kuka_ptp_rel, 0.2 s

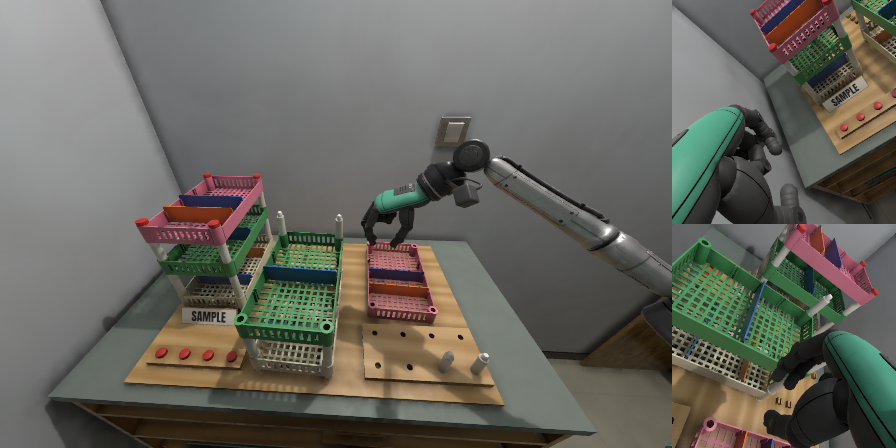R joints 62 55 -47 104 97 -74 -28, 472 -152 1142, 3 8 -100, 35 93 8, 28, tips 15 25 124, 24 68 126, 6 69 126, -10 40 66, -21 39 60. L joints 90 136 -59 131 117 -75 -10, 227 446 1242, 0 0 -100, -99 15 0, 19, tips 17 -23 107, 17 -71 107, 7 -44 74, -10 -40 66, -21 -39 60. Torso joints 364. Base. Camera 101 -9 1442, 83 -9 -56, -10 -99 0

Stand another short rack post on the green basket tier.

R: PTP_REL {A1 -7.44, A2 10.14, A3 2.64, A4 8.34, A5 3.00, A6 5.39, A7 -1.06}
L: PTP_REL {A1 -0.03, A2 -0.04, A3 0.04, A4 0.03, A5 -0.02, A6 0.01, A7 0.08}
L: GRIP(18.9)
